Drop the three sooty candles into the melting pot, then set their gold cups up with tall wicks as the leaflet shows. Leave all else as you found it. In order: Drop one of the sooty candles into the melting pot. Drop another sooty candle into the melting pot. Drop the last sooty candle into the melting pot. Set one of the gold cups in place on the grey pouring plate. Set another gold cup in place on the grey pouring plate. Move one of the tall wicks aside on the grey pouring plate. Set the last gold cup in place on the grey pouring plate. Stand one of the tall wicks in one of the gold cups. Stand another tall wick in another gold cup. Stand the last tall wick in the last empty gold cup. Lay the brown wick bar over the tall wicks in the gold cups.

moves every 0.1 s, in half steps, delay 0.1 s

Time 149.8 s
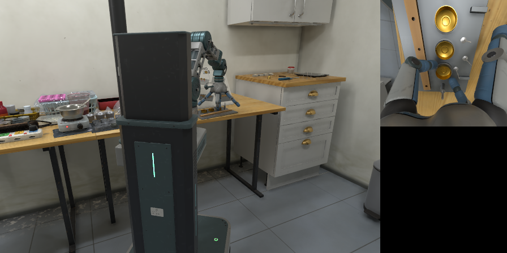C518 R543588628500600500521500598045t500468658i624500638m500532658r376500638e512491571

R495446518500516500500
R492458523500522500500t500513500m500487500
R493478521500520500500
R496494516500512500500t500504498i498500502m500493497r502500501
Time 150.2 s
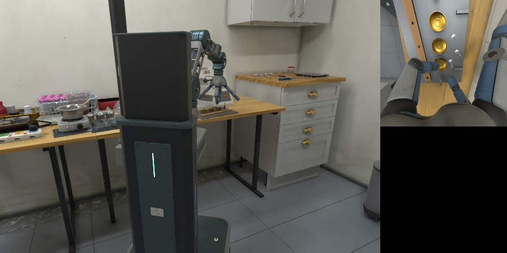C518 R542578631500600500530500595031t500475658i624500638m500525658r376500638e511490570

Rt500505499i500500499m500495499r501500500
R500500502500502500500t500503499i499500501m500496498r501500501
Rt500504499i496500504m500496499r503500503
Rt500501501i501500499m500499501r499500499
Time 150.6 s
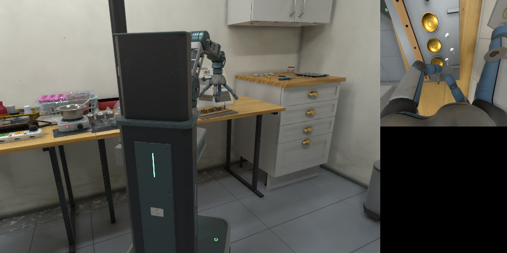C518 R541577633500600500536500593015t500483657i623500639m500517657r377500639e511490572

Rt500501500i499500500m500498500r501500500
R498502500t500500501i502500498m500500501r498500498
R489514504t500502499i499500500m500498499r500500501
R478528509t500499501i502500499m500501501r498500499
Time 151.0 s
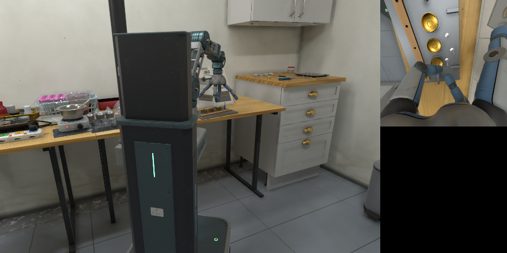C518 R541577633500600500536500593011t500485657i622500639m500515657r378500639e511490572

R479536507t500499501
R488536502m500501501
R498522500
R500508500
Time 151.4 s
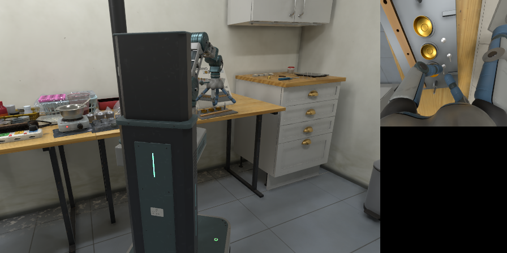C518 R537584635500600500536500593013t500484658i624500638m500516657r376500638e509492574

hold
Rt500506500m500495500
hold
Rt500506500m500495500
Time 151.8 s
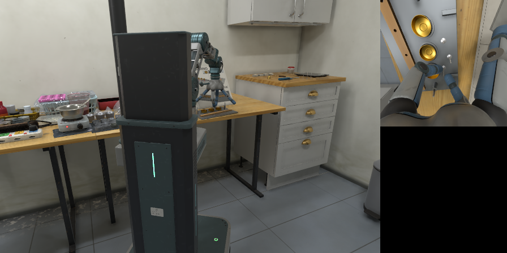C518 R537585635500600500536500593011t500485658i624500638m500515658r376500638e510492574

Rt500506500m500495500
Rm500495500
Rt500503498m500497498
Ri498500502r502500502
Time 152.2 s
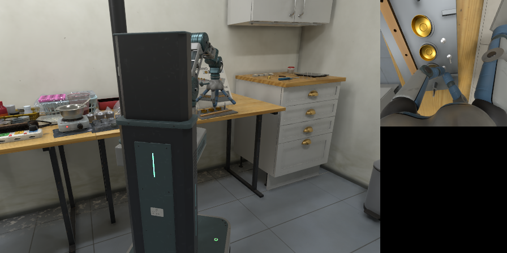C518 R537585635500600500536500593000t500492659i624500638m500510658r376500638e509492574

hold
Rt500501499i498500502r503500502
hold
R500488500i499500501r502500502
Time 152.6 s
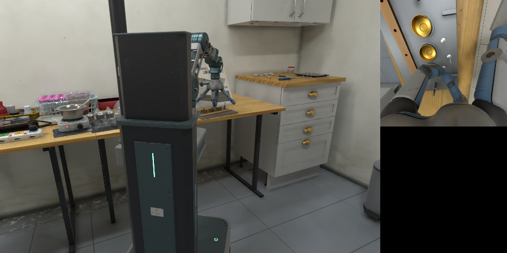C518 R537585635500600500536500593000t500492657i622500640m500510657r378500640e510492574

R502468498i499500501m500498499r503500503
R507460491500492500500
R517470480500478500500r501500501
R522490473500470502500r498500499
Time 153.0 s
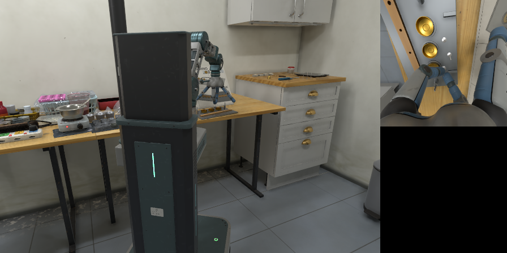C518 R538580634501600500534500594000t500492657i621500641m500510657r381500643e509490572

R525508471500472502500
R519522479500478500500
R508530489
R500526498
